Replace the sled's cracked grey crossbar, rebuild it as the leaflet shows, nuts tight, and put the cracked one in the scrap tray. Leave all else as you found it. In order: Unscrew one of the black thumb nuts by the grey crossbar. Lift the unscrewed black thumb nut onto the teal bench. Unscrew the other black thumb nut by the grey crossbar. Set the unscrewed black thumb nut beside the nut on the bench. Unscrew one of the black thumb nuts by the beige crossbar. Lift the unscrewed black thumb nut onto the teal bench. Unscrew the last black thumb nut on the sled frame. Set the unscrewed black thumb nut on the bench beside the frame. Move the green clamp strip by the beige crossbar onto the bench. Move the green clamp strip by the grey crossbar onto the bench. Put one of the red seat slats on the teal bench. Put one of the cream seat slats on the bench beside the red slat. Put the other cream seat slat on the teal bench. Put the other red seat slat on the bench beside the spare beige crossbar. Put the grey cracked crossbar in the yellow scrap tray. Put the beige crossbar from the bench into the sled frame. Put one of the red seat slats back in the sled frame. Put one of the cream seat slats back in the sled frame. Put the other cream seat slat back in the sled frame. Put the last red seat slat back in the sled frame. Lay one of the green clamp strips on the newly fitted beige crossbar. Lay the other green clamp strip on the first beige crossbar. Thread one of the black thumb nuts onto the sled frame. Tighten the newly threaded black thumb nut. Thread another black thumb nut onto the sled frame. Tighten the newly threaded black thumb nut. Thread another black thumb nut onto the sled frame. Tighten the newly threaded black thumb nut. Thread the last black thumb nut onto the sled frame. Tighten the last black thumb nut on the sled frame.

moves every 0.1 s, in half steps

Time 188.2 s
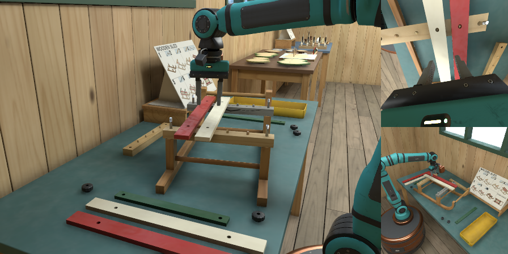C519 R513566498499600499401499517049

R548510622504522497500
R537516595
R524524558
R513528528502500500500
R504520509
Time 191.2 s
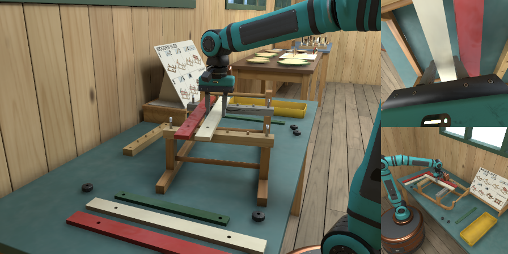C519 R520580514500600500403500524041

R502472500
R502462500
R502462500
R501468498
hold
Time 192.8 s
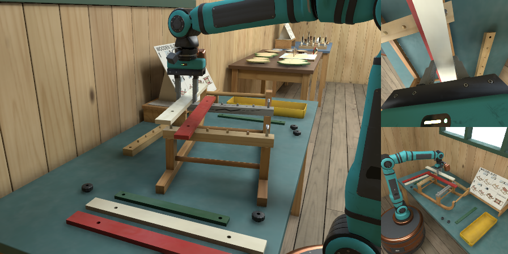C519 R492565504500600500404500526041

R352496445499506502500
R351498444498506501500
R350498444498506501500
R352500444499506502500
R353502445501506502500
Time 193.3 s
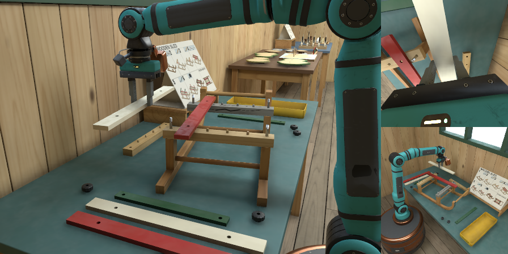C519 R458566492501600500405500531041

R352506445501506502500
R353516446499506503500
R355528446499506503500
R360546448498506501500
R367562451498506501500
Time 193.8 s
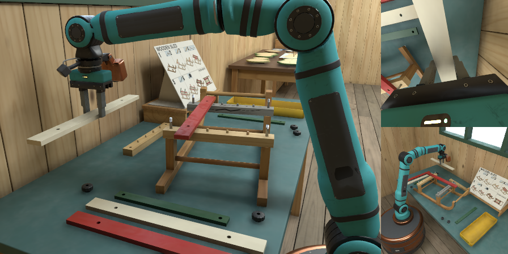C519 R425572480501600500407500536041

R379584456498506501500
R393600462501506502500
R415620469501506502500
R434634475
R457638485
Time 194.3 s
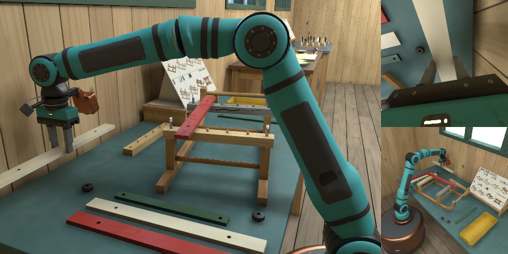C519 R404598472500600500408500539041

R475630491
R490604498
R497576499501502502500
R503550501
R503534501
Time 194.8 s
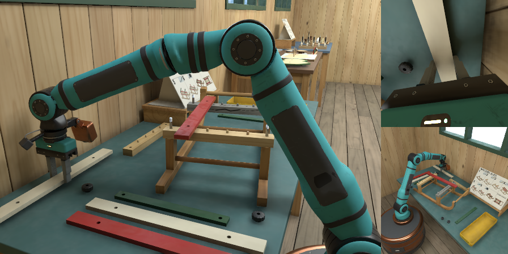C519 R402618471500600500408500540041

R503518501
hold
R503498501500500500500
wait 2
R500498500500500500510
R500498500500500500508
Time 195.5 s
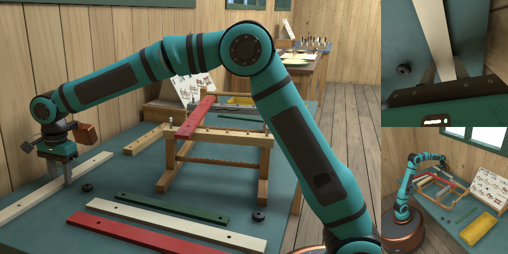C519 R402620472500600500408500540051

hold
hold
R502488499
R502476499
R503450501
